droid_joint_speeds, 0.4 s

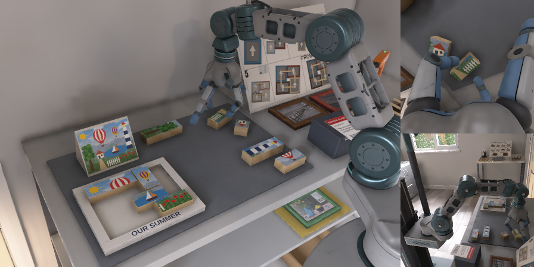R joints 28 -42 32 75 0 73 -3, 649 34 63, 0 0 -100, 95 30 0, 52, tips 0 -36 157, 124 0 138, 0 35 158, -123 0 139. Torso joints 511. Camera -99 644 655, 66 -48 -58, -56 -83 5

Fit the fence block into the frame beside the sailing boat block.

[0.00, -0.01, 0.02, 0.02, -0.01, -0.04, 0.01, 0.76, 0.000, 0.030, 0.000, 0.000, 0.000, 0.000, 0.000, -0.030, 0.000, 0.000, 0.000, 0.000, 0.000]
